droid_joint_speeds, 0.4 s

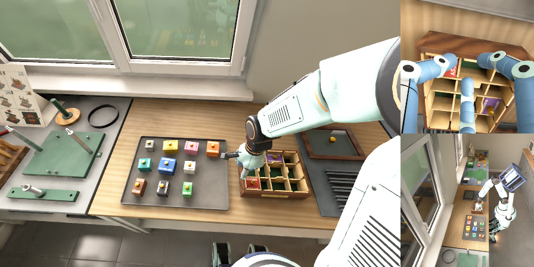R joints -11 13 132 -6 27 36, 325 59 105, -1 -2 -100, 94 -35 0, 29, tips 0 -22 147, 20 11 146, -20 12 146. Torso joints 270. Base. Head 3 54. Camera 45 214 709, 58 3 -81, 5 -100 0

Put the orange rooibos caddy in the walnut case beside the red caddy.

[-0.23, 0.27, -0.52, 0.01, 0.24, -1.75, 0.79, 0.000, 0.000, 0.000, 0.000, 0.000, 0.000, 0.000, 0.000, 0.000, 0.000, 0.000, 0.000, 0.000, 0.00, 0.00]
